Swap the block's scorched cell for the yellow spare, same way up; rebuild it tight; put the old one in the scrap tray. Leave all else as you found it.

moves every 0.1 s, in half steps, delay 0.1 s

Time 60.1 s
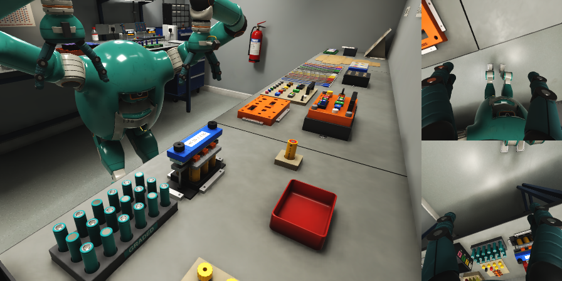C528 R418543406500600500578500563126t500425646i512574647m488574647e352520411 L496554461500600500422500437126t500575645i512426647m488426647e528514525

hold
R500494500 L500494500e505508494
R499478502e499480504 L499478502e511516483
R499462502498500499500e498464506 L499462502e511512478
R499450502e500456506 L499452502498500499500e507500477
R499446502e503452505 L500446500e501492477
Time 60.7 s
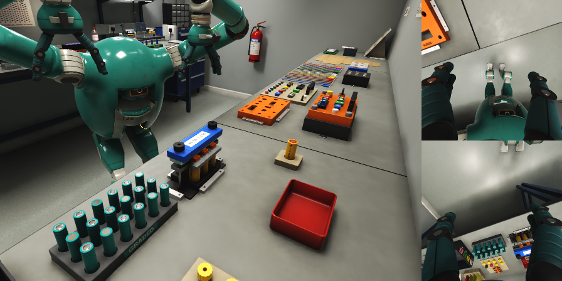C528 R417536406501600499578500563126t500425646i512574647m488574647e352516412 L496548461500600500422500438126t500575645i512426647m488426647e529516522

R500452500e503454505 L500450500e497486482
R501460498e502460504 L500460500e497486485
R501470498e500464503 L498470499502500501500e499486489
R501484498502500501500e496470502 L503486497e500484497
R501498498 L503500497
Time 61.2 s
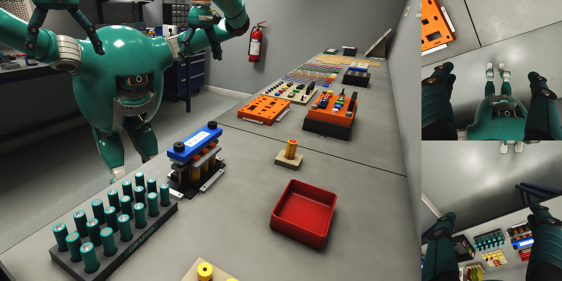C528 R417525406501600499578500563126t500425646i512574647m488574647e352504413 L496536461500600500422500437126t500575645i512426647m488426647e529513518

hold
hold
R500496500 L499496502500500500500
hold
hold
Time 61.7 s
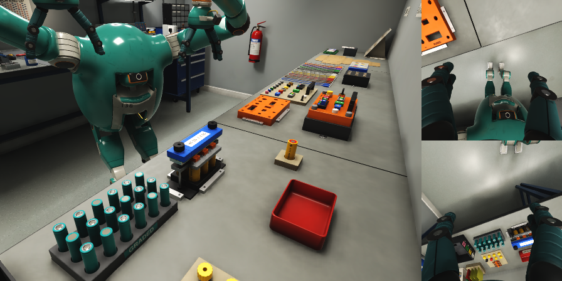C528 R418525406500600500578500563126t500425646i512574647m488574647e352502413 L496537461500600500422500437126t500575645i512426647m488426647e529512518

R500500500
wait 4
B501499501
B504496502
B508492505
B512488508
B516484511
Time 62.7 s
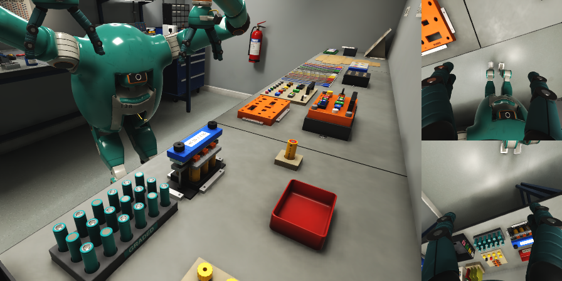C528 R419525403500600500577500563126t500425646i512574647m488574647e352502411 L496536459500600500423500437126t500575645i512426647m488426647e529512516

L500500497 B520481513
B524478515
B528474517
B531471519
B532469521
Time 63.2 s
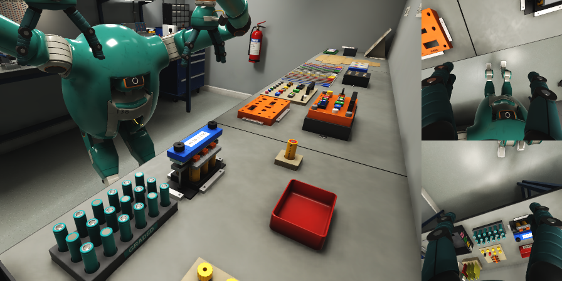C528 R425525386500600500574500568126t500425646i512574647m488574647e358502392 L499536447500600500426500432126t500575645i512426647m488426647e529512507

B535467523
B537466524
B538465524
B539463524
B540463525
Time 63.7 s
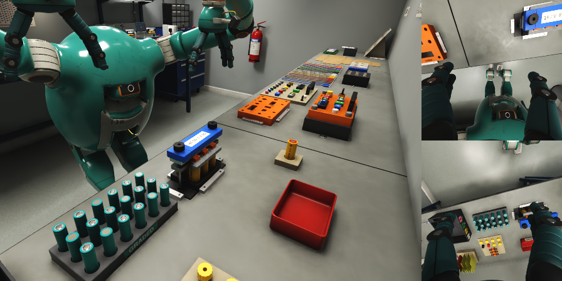C528 R436525362500600500567500574126t500425646i512574647m488574647e369502362 L505536428500600500433500426126t500575645i512426647m488426647e529512491

B539463525
B539463525
B538464525
B537466524
B535468522
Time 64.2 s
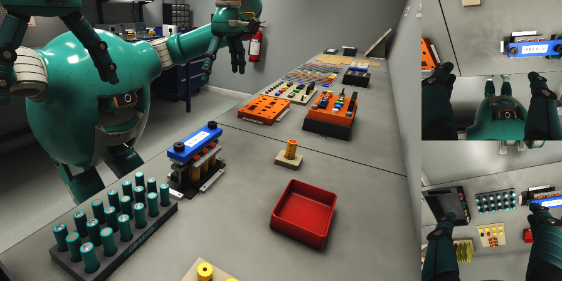C528 R451525336500600500560500580126t500425646i512574647m488574647e384502330 L513536409500600500440500420126t500575645i512426647m488426647e531512474

B533469520
B530472519
B526475517
B523478515
B519481513
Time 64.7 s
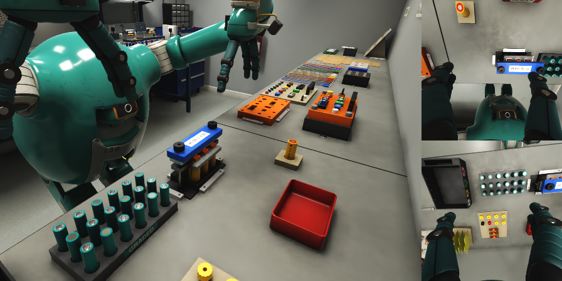C528 R464525317500600500554500584126t500425646i512574647m488574647e398502306 L521536395500600500446500416126t500575645i512426647m488426647e534512460

B516485510
B512489507
B507493505
B503497503
hold
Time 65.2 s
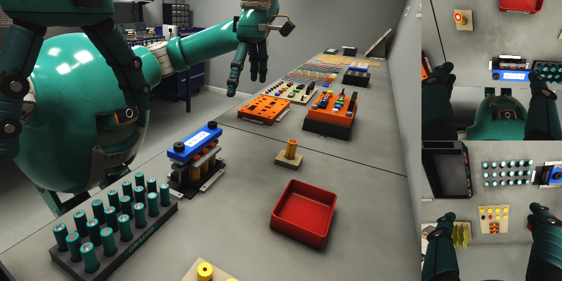C528 R470525310500600500551500586126t500425646i512574647m488574647e405502295 L524536389500600500449500414126t500575645i512426647m488426647e536512454

hold
hold
hold
R504508514500498500500t500502500i500498500m500498500 L497504500500516500500t500497500i500503500m500503500e496488507
R510516532500496500500t500511500i500489500m500489500 L490508502500538500500t500489500i500511500m500511500e493478518
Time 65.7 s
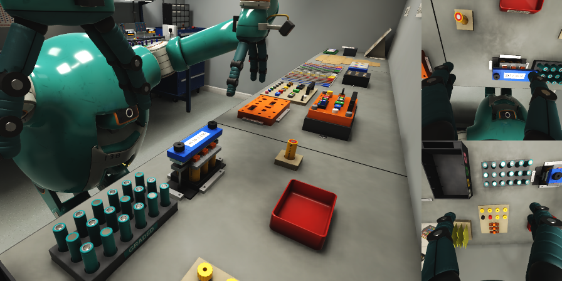C528 R470525310500600500551500586126t500425646i512574647m488574647e406502295 L524537389500600500447500415126t500575645i512426647m488426647e536512454

R517528554500494500500t500512500i500488500m500488500 L483514504500566500500t500488500i500512500m500512500e489468525
R524536570500492500500t500511499i500489499m500489499 L479520506500592500500t500489500i500511500m500511500e485460530
R528544584500490500500t500508499i500490499m500490499 L475522508500606500500t500492500i500511500m500511500e490476523
R528548590501488498500t500506500i500489500m500489500 L475524508500610500500t500494500i500511500m500511500e504506511
R530548591501488498500t500506500i500488500m500488500 L475526508500612500500t500495500i500511500m500511500e512524502
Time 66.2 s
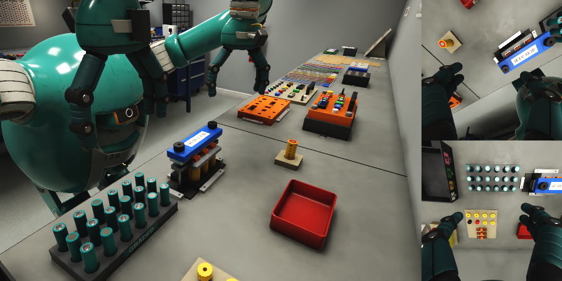C528 R476535328500600499545501589100t500440645i512557646m488557646e412501296 L519541391500600501403500475100t500560646i512443647m488443647e533504460

R531548593503488500500t500506500i500487500m500487500 L475524508500612500500t500494500i500511500m500511500e509518505
R530550594502488501500t500507500i500488500m500488500 L475526508500614500500t500493500i500511500m500511500e505510504
R527546591500488500500t500508500i500488500m500488500 L474524506500612500500t500492500i500511500m500511500e507516501
R528544587501490498500t500508500i500488500m500488500 L474526506500612500500t500492500i500511500m500511500e511526496
R526542577503490500500t500509500i500488500m500488500 L475526508500612500500t500491500i500512500m500512500e512532492
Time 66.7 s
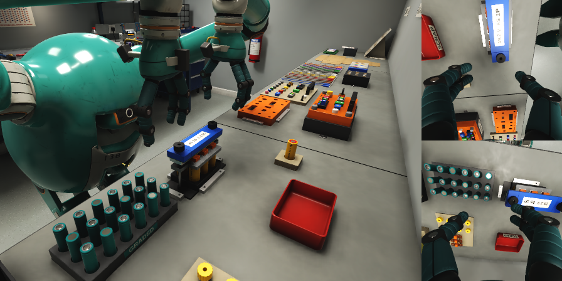C528 R484548353500600499534501594072t500450646i512539647m488539647e428500301 L512548393501600500431500572074t500550646i512459647m488459647e535509460

R519532558503492500500t500509500i500488500m500488500 L475524508502610501500t500491500i500512500m500512500e511530491
R512522539t500509500i500495500m500495500 L476522506502602501500t500491500i500511500m500511500e509528489
R504510520500498500500t500512500i500495500m500495500 L480516504500578500500t500490500i500506500m500506500e506522490
Rt500512500i500497500m500497500 L487510502500550500500t500488500i500504500m500504500e504512495
Rt500508500i500499500m500499500 L494506500500524500500i500501500m500501500e501504498
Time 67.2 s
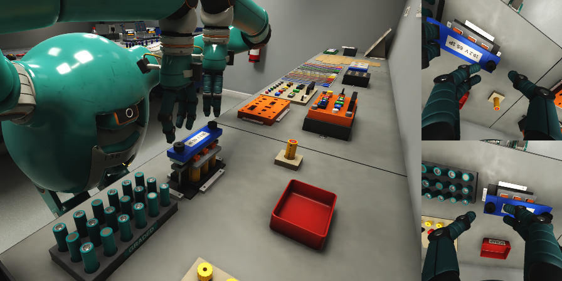C528 R487554365499600500530500595046t500465646i512528647m488528647e439500307 L506554394500600500512500599046t500536646i512473647m488473647e538516458

R501500498t500509498i500491498m500491498 Lt500491498i500509498m500509498
Rt500503500i500499500m500499500 Lt500496500i500501500m500501500
Rt500508498i500494499m500494499 L500500500500500500500t500491497i500506498m500506498
Rt500501501i500503501m500503501 Lt500499500i500497500m500497500
hold
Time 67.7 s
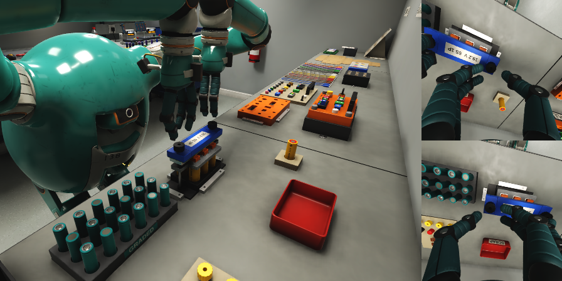C528 R487554365500600500530500595030t500475645i512522646m488522646e439500307 L505554394500600500518500598029t500524645i512479646m488479646e538517458

Rt500498501 Li500496501m500496501
hold
hold
R498510496500498500500 L503510500500506500500
R499520492500496500500 L505522497500510500500
R501528493 L505532497500508500500
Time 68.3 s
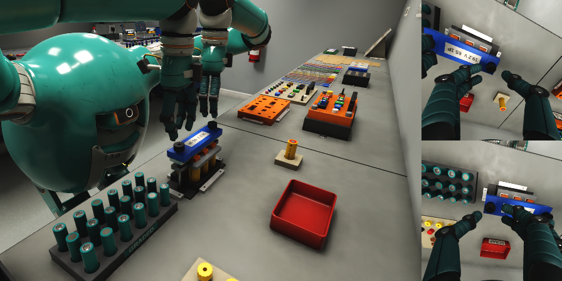C528 R487555365500600500529500596034t500474645i512525647m488525647e439500307 L505555394500600500520500598034t500526645i512475647m488475647e538517458

R500530497 L503534497
R500528500 L500530500
R499520502 L500522500
R499512502 L500512500
L500504500
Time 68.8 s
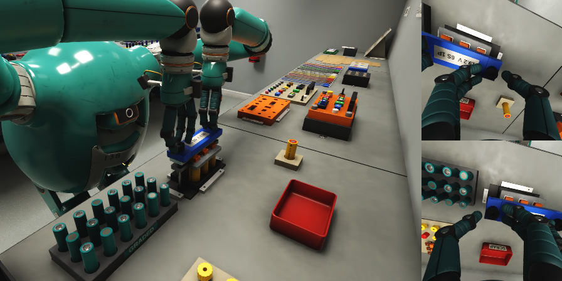C528 R487562364500600500528500596034t500474645i512525647m488525647e440503306 L506563394500600500523500597034t500526645i512475647m488475647e539522458

hold
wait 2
Rt500508500i500491500m500491500 Lt500493500i500508500m500508500
R500500500500498500500t500504499i500498499m500498499 Lt500489500i500512500m500512500
Rt500513496i500490497m500490497 L500502500t500489500
R500502500t500505500i500495500m500495500 Lt500493498i500506498m500506498
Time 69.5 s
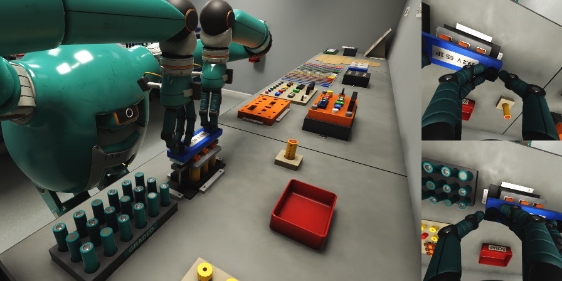C528 R487563364500600500527500596025t500479645i512521646m488521646e440504305 L506564394500600500523500597020t500519645i512483647m488483647e539522458

Rt500502501i500497501m500497501 Lt500484493i500511495m500511495
Rt500496501i500498501m500502501 Lt500474486i500518491m500519491
Ri500496500m500503500 Lt500473485i500519491m500520491
Rt500511496i500492497m500492497 Lt500472485i500521491m500522491
Rt500524490i500485493m500482493 Lm500521490
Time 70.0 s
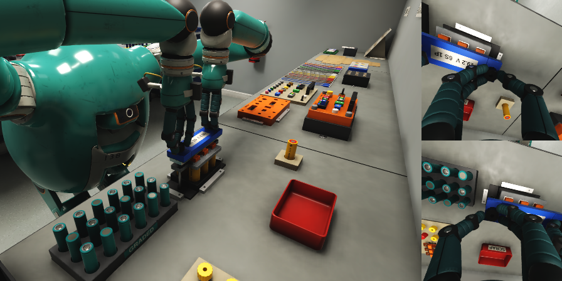C528 R487563364500600500527500596020t500480645i512515646m488519646e440504305 L506564394500600500523500597013t500516644i512486645m488486645e539522458

R500500497500502500500t500527488i500482492m500479492
Rt500520491i500485494m500486495
hold
Rm500485495
hold
R500500500501498498500
R502500501501490498500 L500498500500492500500
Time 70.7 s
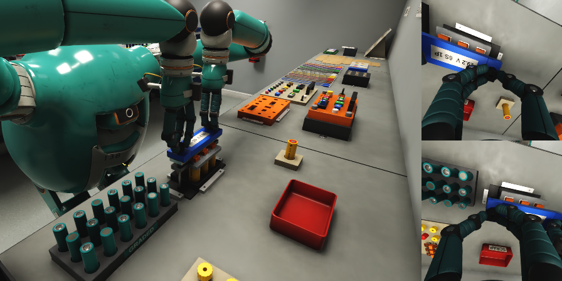C528 R487563364500600500528500596013t500484644i512514646m488515646e440504305 L506564394500600500523500597013t500516644i512486645m488486645e539522458

R502500501500480500500 L500498500500480500500
R502500501498462499500t500521490i500484493m500484493 L500498500500462500500
R502500501498440499500t500523488i500481492m500482492 L500498497500440500500
R502500501500412500500t500526486i500479490m500480491 L500500497500412500500e496480507
R500500503500392500500t500527485i500479490m500479490 L501500498499392502500
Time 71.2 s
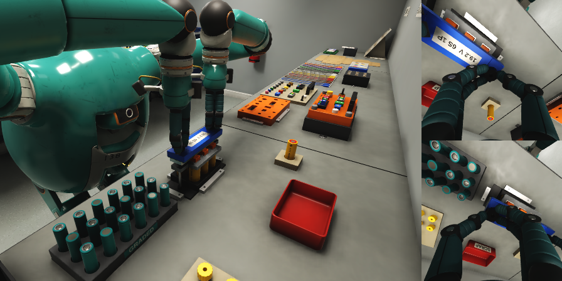C528 R487563364500600500492500600013t500484644i512514646m488514646e441506304 L506564394500600500487500599013t500516644i512487645m488486645e539521458

R500500503500380500500 L501498498499382502500
R500500503500380500500e510520498 L498498499500382500500e493474505
R500500503500380500500 L498498499500380500500
R499500502498378499500 L500498500500380500500e491472508
R499500502498378499500 L501500498499380502500
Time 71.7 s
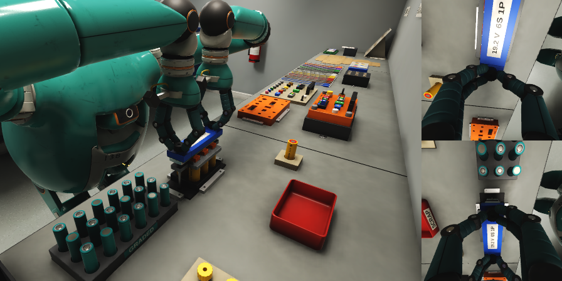C528 R488563364500600500407500538012t500484644i512513645m488514645e443512303 L506564394500600500406500533013t500516644i512486646m488486645e537515460

R499500502500380500500t500525487i500482492m500481492 L501500498499380502500
R499500502500382500500t500526486i500481491m500480491 L502498501500380500500e491474508
R499500502500380500500t500527485i500480490m500479490 L502498501500380500500
R497500500500380500500i500480491e508520499 L502500501500380500500e489474507
R498500499500380500500 L502500501499380502500
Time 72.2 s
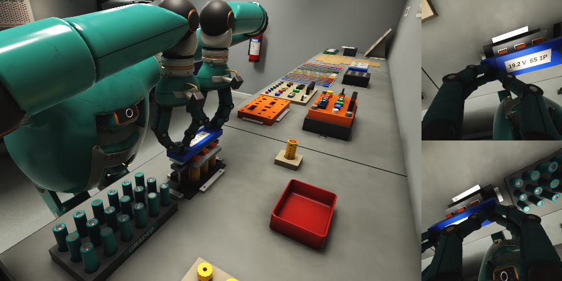C528 R488563364500600500426500432012t500484644i512513645m488514645e447519303 L506564393500600500429500429013t500516644i512487646m488486645e535508462

R498500499500382497500 L502498501500380500500
R497500497498380499500 L502498501502380501500e488474505
R497500497500380500500e503510500 L502500501499382502500
R497500497500382500500e496496499 L502500501500382500500
R497500497500380500500 L502498501500380500500
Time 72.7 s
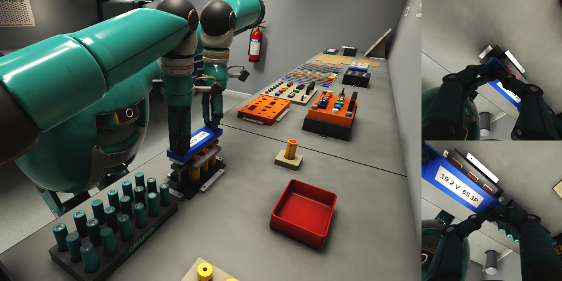C528 R487563364500600500529500404012t500484644i512513645m488514645e449525303 L506564393500600500533500405013t500516644i512487646m488486645e532502463

R498500496500380500500e500502497 L500498503500380500500
R500500497500380500500e497498497 L500500503500380500500
R500500497498380499500e498500499 L500500503500380500500
R500500497500382500500e498498496 L502498501500380500500
R500500497500382500500 L502498501499380502500
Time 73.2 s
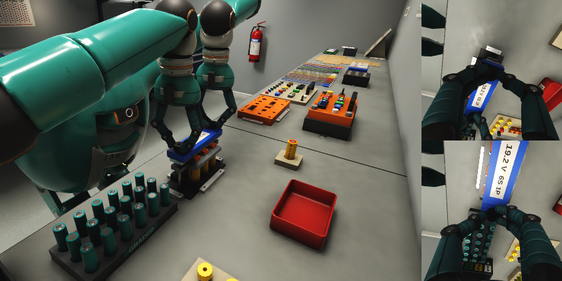C528 R487563364500600500599500484012t500484644i512513645m488514645e449525303 L506564393500600500599500488013t500516644i512487646m488486645e528495464

R501500498501380498500e504518498 L500500503500380500500
R500500500500388500500 L500500503500390500500e477474502
R500500500500430500500 L502498501500430500500
R500500500500474500500t500525487i500482492m500480491 L500498500500474500500
Rt500519491i500486494m500484494 L500500500
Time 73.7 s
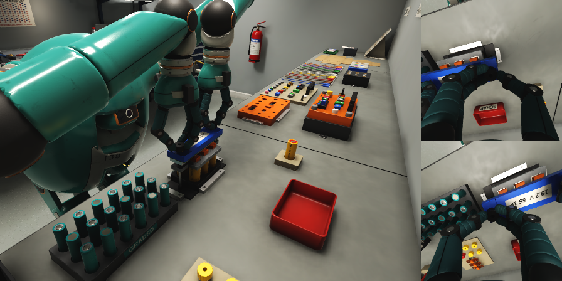C528 R487563364500600500576500565012t500485644i512513646m488514645e450528303 L506564394499600500573500569012t500516644i512486646m488486645e524489464

Ri500487495m500485494
Rt500514494i500490496m500488496 Lt500479490i500516493m500516494
R502500501500502500500t500505499i500496499m500496499e496488499 L500498500500502500500t500493497i500506498m500506498
R502500501500506500500t500499500i500500499m500501500e496482502 L500498500500506500500t500501500i500499500m500499500
R500500500500516500500t500498500i500502500m500502500e493478499 L500500500498516499500t500502500i500498500m500498500e510512501
R500500500500532500500t500498499i500503499m500503499 L500500500500532497500t500503500i500497500m500497500e518524500
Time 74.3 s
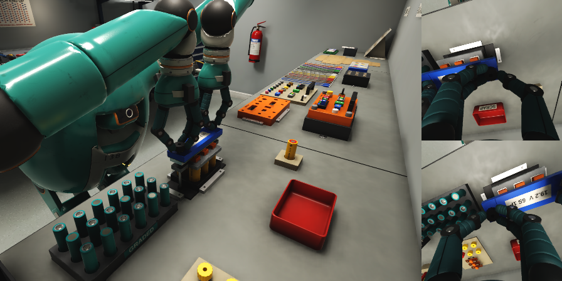C528 R487563364500600500577500564015t500483645i512515646m488515646e449526303 L506564394499600500574500568015t500517644i512485646m488485646e524489464

R500500500500566500500t500497500i500504500m500504500 L501500498501566498500t500503500i500496500m500496500
R500500500502600501500t500495500i500507500m500505500e490478499 L501500498502600501500t500505500i500493500m500494500
R502498501502616501500t500495501i500506501 L500500500502616501500
R502498501500620500500m500503501e490472502 L500500500500620500500
R500500500499620502500m500502501 L498500499500620500500t500501501
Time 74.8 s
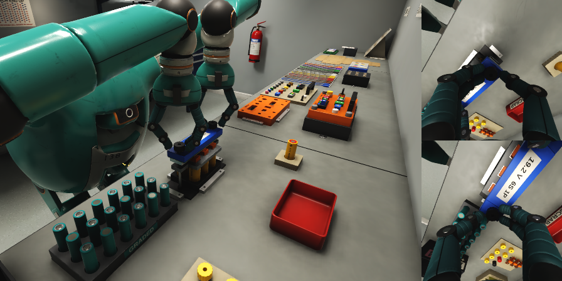C528 R487563364500600500600500500027t500477645i512521646m488521646e447521302 L506563394500600500600500504027t500523645i512478646m488479646e529496464

R500500500500618500500e489472504 L498500499500618500500e511520496
R500500500500618500500 L500500500501618498500
R500498500500620500500 L500498500500620500500
R502498501502620501500e490474505 L498500499500620500500
R502500501502618501500 L498500499500618500500
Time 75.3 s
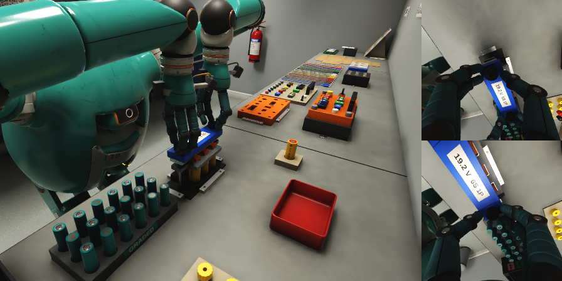C528 R487562364500600500543500410030t500476645i512523646m488523647e444514303 L506563393500600500547500412030t500524646i512477646m488478646e532503463

R500500500500616500500 L497500500500616500500e508518497
R500500500500614500500 L500500500500614500500
R500500500500614500500 L500500500498614499500e508518499
R501500498500618500500 L500502500498618499500e504510498
R501500498500618500500 L499502502501620498500
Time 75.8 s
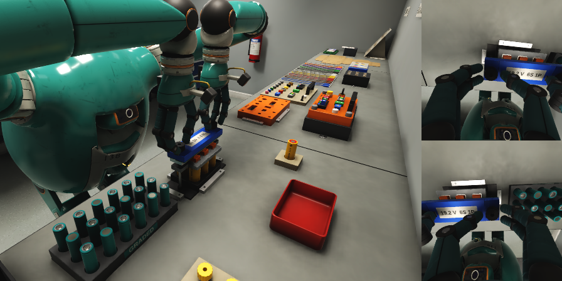C528 R488563364500600500440500420030t500476645i512523646m488523647e442508304 L506563393500600500444500417030t500524646i512477646m488478646e535509462

R500500500502620501500 L499500502501620498500
R500500500502620501500 L500500500500618500500e508522494
R500500500499618502500 L500500500500618500500
R500500500499618502500e490472512 L500500500500618500500
R500500500500618500500 L500502500500620500500e507522495
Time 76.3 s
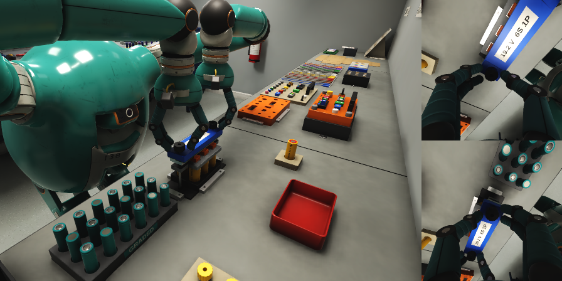C528 R488562364500600500402500519030t500476645i512523646m488523647e439501306 L506563393500600500401500515030t500524646i512477646m488478646e537514460

R500498500500620500500 L502500501501620498500
R498500499502620501500 L500498500501620498500
R500502500502620501500e488472514 L500502500500620500500e506522492
R500500500500616500500 L502502501500616500500
R499498502500594500500 L502500501500596500500
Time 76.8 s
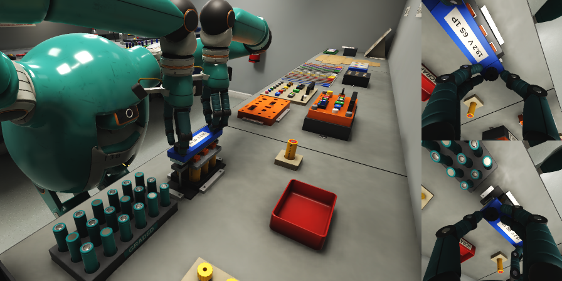C528 R488563364500600500475500597030t500476645i512523646m488523647e436494310 L506564394500600500470500595030t500524646i512477646m488478646e539520458

R498500499500568500500 L500500500500568500500
R498502499500538500500 L498500499500536500500
R500500500 L500500500500512500500
hold
hold
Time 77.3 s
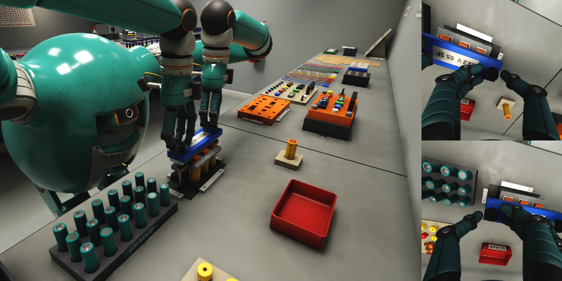C528 R487563364500600500528500596030t500476645i512523646m488523647e435491312 L506564394500600500524500597030t500524646i512477646m488478646e540524457

Rt500503500i500497500m500496500 Lt500496500i500502501m500502501
Rt500505500i500496500m500495500 Lt500495500i500509501m500504501
R500500500500498500500t500505500i500496500m500495500 L500500500500498500500t500495500i500504500
R500500500500496500500t500505500i500496500m500495500 L500500500500496500500t500495500i500506500m500505500
R500500500500492500500t500505500i500496500m500495500 L500500500500492500500t500499499i500502499m500501499
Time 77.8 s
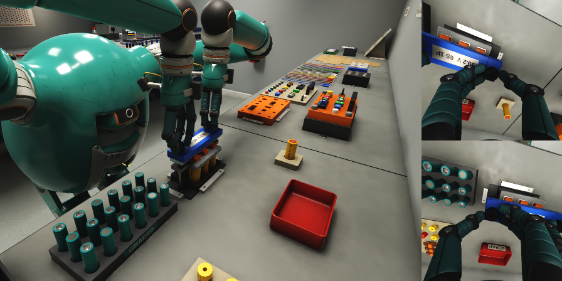C528 R487563364500600500527500596022t500480646i512519646m488518647e435491312 L506564394500600500523500597021t500520646i512482647m488481647e540524457

R500500500500482500500t500500499i500496500 L500500500500484500500t500491497i500508498m500507498
R502500501500462500500t500507497i500496498m500495498 L498500499500462500500t500482492i500514495m500513495e497488503
R502500501500438500500t500516493i500490496m500489495 L498500499500438500500t500476488i500518492m500517493
R500500500500412500500t500520491i500488495m500487494e508516491 L498500499500412500500t500476488i500518492m500515493
R500500500500392500500t500525488i500485494m500484493 L498500499500392500500t500476487m500515493
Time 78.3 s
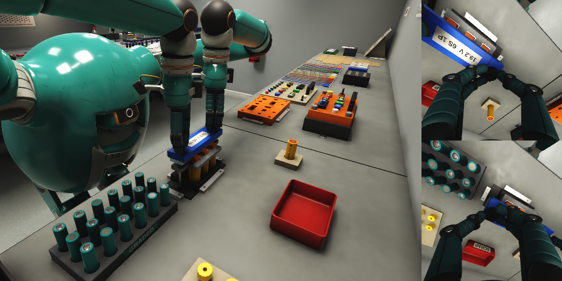C528 R488563364500600500490500599015t500482645i512514645m488514646e436493310 L506564394500600500486500599013t500516645i512486646m488487645e539522458

R500498503500384500500t500525487i500484493m500483492 L498498499500382500500t500477488m500514494e494474508
R500498503500380500500t500526487i500484493m500482492 L500498497499380502500
R500498503501380498500t500525488 L500498497499380502500t500477488i500518492e492474509
R500498503501380498500 L500498497500380500500
R500498503500380497500e509522492 L500498497500380500500
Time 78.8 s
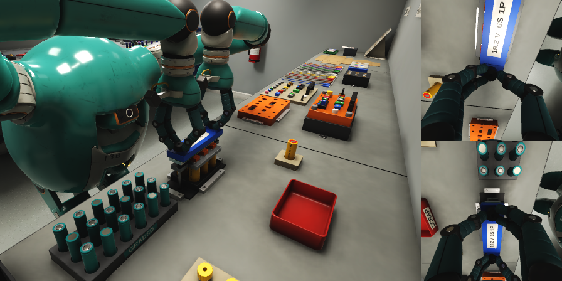C528 R488563364500600500407500536013t500484644i512514645m488514646e439500307 L506564394500600500405500532013t500516644i512486646m488487645e538516460

R499500502498382499500 L501498498500382500500
R499498502498382499500t500523489i500485494 L501498498500382500500e489472504
R500498500500380500500 L501498498500380500500
R500500500500382500500t500522489m500483493e506520492 L500498500500380500500
R500500500500382500500i500486494 L502498501500380500500
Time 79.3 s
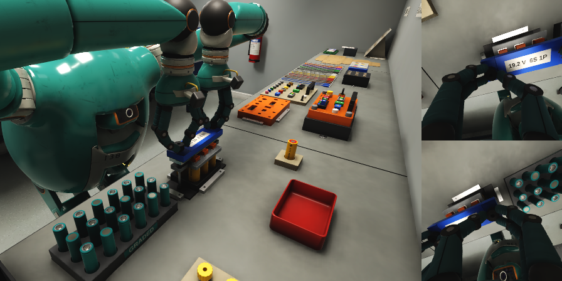C528 R488563364500600500427500432013t500484645i512514645m488514646e442507305 L506564393500600500430500429013t500516644i512486646m488487645e535509461

R498500499498382499500 L502498501500382500500e488472508
R498500499501380498500t500522490 L502498501500382500500
R498500499500380500500i500487495m500484493 L502498501500380500500
R498500499500380500500e508522497 L502498501500380500500
R498500499500382500500 L503498503500382500500e485472508
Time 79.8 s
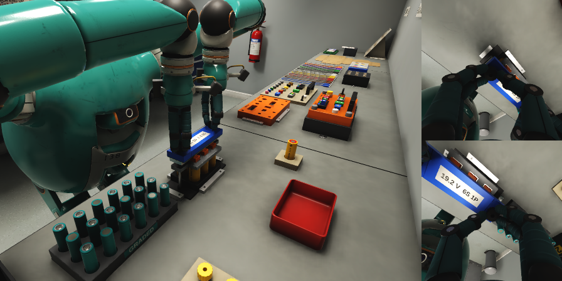C528 R487563364500600500529500404013t500484645i512514645m488514646e445514303 L506564393500600500533500406013t500516644i512486646m488487645e533503462

R500500497500380500500 L500498503500380500500
R500500497501382498500t500521490 L500498503500380500500
R498500499501380498500 L502498501500380500500
R500500500498380499500t500520491i500487495m500485494e508520499 L502498501498380499500e482472506
R500500500498380499500 L500498503498380499500
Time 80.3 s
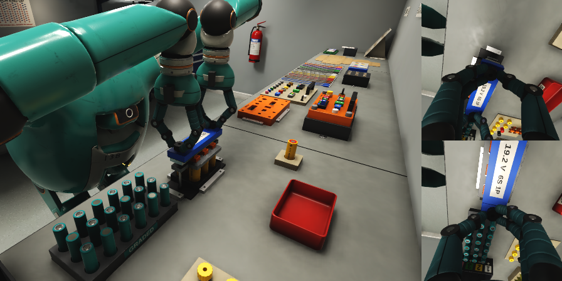C528 R487563364500600500599500484013t500484645i512514645m488514646e447521302 L506564393500600500599500489013t500516644i512486646m488487645e529497463

R500500500500382500500 L500498503500382500500t500477488i500519491
R500500500500390500500t500519491 L500498500499390502500e480474502
R500500500500430500500 L500498500500430500500
R500500500500474500500 L500498500500474500500
hold
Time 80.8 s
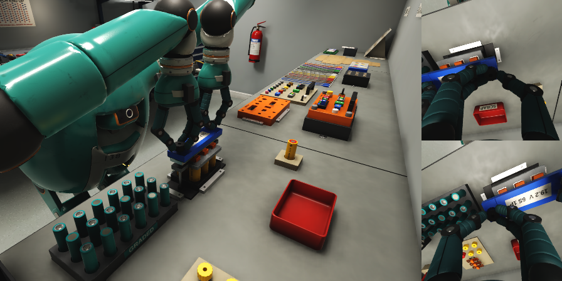C528 R487562364500600500576500565013t500484645i512514645m488514646e449527302 L506564394500600500573500568013t500516644i512486646m488487645e524490464

hold
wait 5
Rt500509496i500494498m500492497 Lt500488495i500510496m500508497
R500500500500504500500t500501500i500499500m500499500 L498496499500504500500t500499500i500501500m500501500
R500500500500516500500t500499500i500501500m500501500 L498496499500516500500t500501500i500499500m500499500
R500500500500532500500t500498500i500503500m500503500e494482498 L500498500500532500500t500502500i500497500m500497500
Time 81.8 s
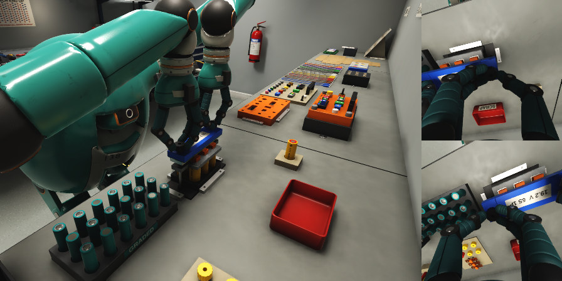C528 R487562364500600500576500565015t500483645i512514646m488515646e449527302 L506563394500600500573500568014t500517645i512485646m488486645e524490464

R500500500500566500500t500497500i500504500m500504500e483456499 L500498500500568500500t500503500i500496500m500496500e521528500
R500498500499600502500t500495500i500506500m500506500 L500498500501602498500t500503500m500496500
R500500500502616501500t500495500i500506500m500506500e486468501 L500502500501616498500t500503499
R502498501500620500500i500505501m500504500 L500500497500618500500t500502500i500497500m500497500
R500498500500620500500e489470504 L498500499500618500500t500502500i500497500m500497500
